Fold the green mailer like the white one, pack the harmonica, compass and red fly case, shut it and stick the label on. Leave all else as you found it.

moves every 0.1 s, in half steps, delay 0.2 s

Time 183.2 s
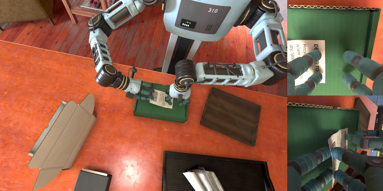C568 R510660317581557489557418492000t518488631i519504628m481506628r481490630e448639397 L541664312508600496599492487033t519519631i519469633m481471633r481518631e612610321

R395444512i500501501m500502501r500502499e480458517 Li500522499m500506498
R430460509t500502500i500501501m500501501r500501500 Li500527498
Li500528497
Rt500499500m500501501r500499501 Li500529496
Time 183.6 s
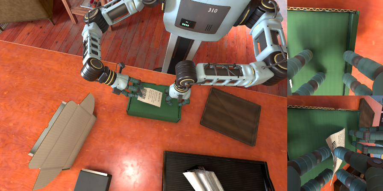C568 R494654319578561489560421491002t519489631i519507630m481509630r481490630e445633401 L540664313507600496599492487039t519519631i519463633m481479632r481518631e613610321

R506496498 Li500531495
Li500531494
Ri500501500m500501500 Li500525494
Li500504499
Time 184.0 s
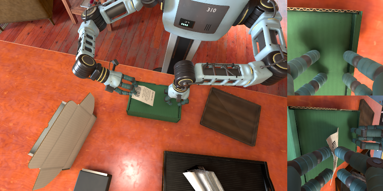C568 R492652320578561489561421491003t519488631i519507630m481510630r481489631e445633400 L540665313508600497599492487027t519519631i519475632m481481631r481518631e613610321

R501500497 Li500489503
R503502495 Li500485504m500502502
hold
Li500492502
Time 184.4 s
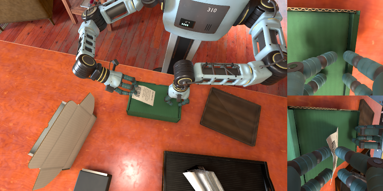C568 R492652320578561489561421491004t519488631i519508630m481511630r481489631e445633400 L541665313509599495599490487009t519519631i519493629m481480630r481518631e612610321

Li500492501m500503502
Lt500501500i500492501
Li500492501m500504502
R504498499 L510516499i500493502
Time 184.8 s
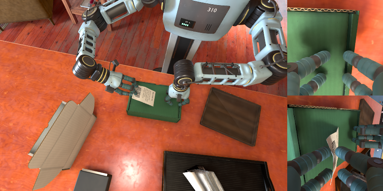C568 R492653319578561489561421491004t519488631i519508630m481511630r481489631e445633400 L541665313509599494599490487018t519519631i519484630m481479630r481518631e612610321

R507484496499500490500 L510502499i500493502m500504502
R513468494496500480500t500499500i500501500m500501500r500499500 L508484498m500504502
R529472493497500476500t500497500i500503500m500503500r500497500 L506468498
R546486494495500478500t500495500i500505500m500505500r500494500 L501454502i500499500
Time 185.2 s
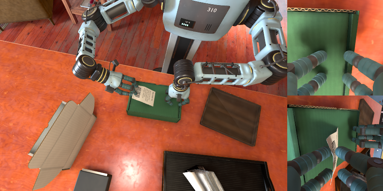C568 R492651319580559489558419491004t519488631i519508630m481511630r481489631e445634400 L541664313510599495599489487024t519519631i519479631m481480632r481518631e612610321

R562504498497500482500i500505500r500495500 L496446508i500503499m500499499
R564512497497500484500t500497500 L496448508i500504499
R549510497t500498500r500498500 L497462505
R529506497 Li500503500m500498499
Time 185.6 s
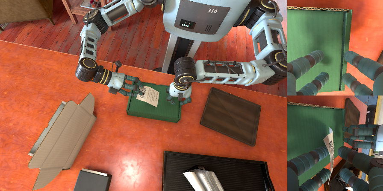C568 R500649317587549488548413493014t519483631i519513630m481516630r481484631e447637399 L541657312511599495598488487025t519519631i519478631m481483632r481518631e611606321

hold
Li500501500
hold
hold
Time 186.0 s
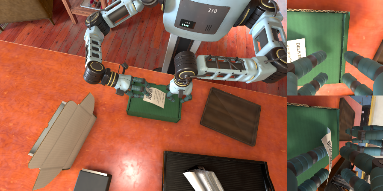C568 R505650317588546488545411493016t519481631i519514630m481516630r481483631e448638399 L540654313512599495598488487022t519519631i519481631m481481631r481518631e610605322

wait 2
R503500503 L504502499
hold
Rt500501500r500501500
L504500501
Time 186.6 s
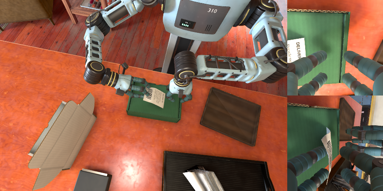C568 R505650317588546487545411493016t519481631i519514630m481516630r481483631e447638399 L540654312512599495598488487022t519519631i519481631m481481631r481518631e610605322

hold
hold
hold
R497514503501500502500 L483498505
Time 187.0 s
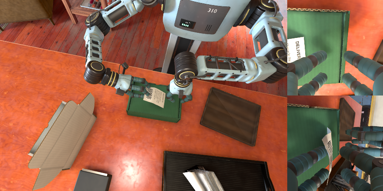C568 R505650317588546487545411493016t519482631i519514630m481516630r481483631e447638399 L541654312512599495598488487022t519519631i519481631m481481631r481518631e610605322

R489528505501500504500 L463502507
R485538505500500506500 L444514509
R485538505501500510500 L438528509
R493530504501500510500 L448540508e446512517
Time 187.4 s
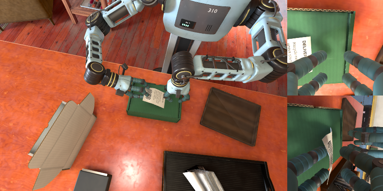C568 R503654317587547488546412493016t519482631i519514630m481516630r481483631e447639400 L535655313512599496598488487022t519519631i519481631m481481631r481518631e605605323

R501520502500500508500e499496496 L466546506
R505510503 L486544502
R507504502 L496538501
Rt500499500 L501534502
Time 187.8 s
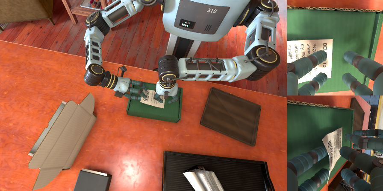C568 R502659317585551488550414493016t519482631i519514630m481516630r481483631e447639400 L528661314512599496598487487022t519519631i519481631m481481631r481518631e598607325

R504500501 L503530501
Rr500499500
L506522500
Li500496502m500497502
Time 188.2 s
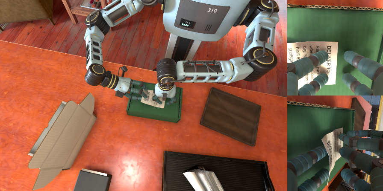C568 R502659318585551488551414493016t519481631i519514630m481516630r481483631e447639400 L527665314511599495599489487019t519519631i519484629m481483630r481518631e598610325

Rt500501500 Li500495503
Li500494503m500495503
Li500493504
Li500492504m500494504
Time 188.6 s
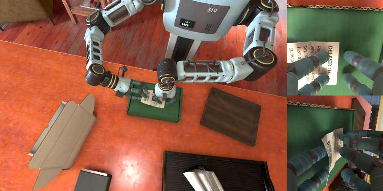C568 R502659318585551488551414493016t519482631i519514630m481516630r481483631e447639400 L527665314510599495599490487018t519519631i519485629m481484629r481518631e598610325

Lm500493504
R503498495 Li500491504
Li500490504m500492504
hold
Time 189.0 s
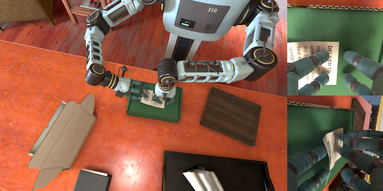C568 R502659318585551488551414493016t519482631i519514630m481516630r481483631e447639400 L527665314510599495599490487019t519519631i519484630m481483630r481518631e598610325

Rr500501500 L506522500i500490504m500492504
Li500489504m500491503
hold
Li500488504
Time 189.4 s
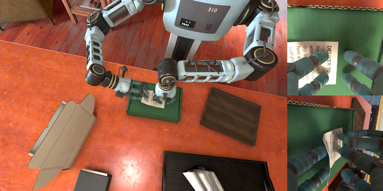C568 R503659317585551488551414493016t519482631i519514630m481516630r481483631e448639399 L527665314510599495599490487020t519519631i519484630m481483631r481518631e598610325

R497500499501500502500 Lm500490503
R494502500501500504500r500499500 Li500487504
R489502499
R487502500501500504500 Li500486504m500489503
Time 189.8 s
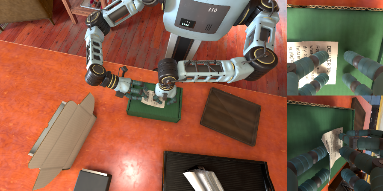C568 R502659317585552488551415493016t519482631i519514630m481516630r481484631e447639399 L527665314510599495599490487020t519519631i519483631m481483631r481518631e598610325

R484502501502500506500
R482500503 Li500486504
R482500503502498506500i500503500m500501500r500499500
R486500502i500503501
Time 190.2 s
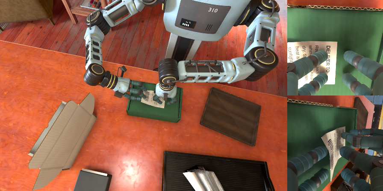C568 R500659318583554488554416492015t519482631i519514630m481516630r481483631e447638399 L528665314510599495599490487021t519519631i519482631m481482631r481518631e598610325

R487500500499500504500i500503501 Li500485504m500489504
R487500500499500504500
R487500500501500504500 Lm500488504
R490500501501500504500i500501500 Li500484504
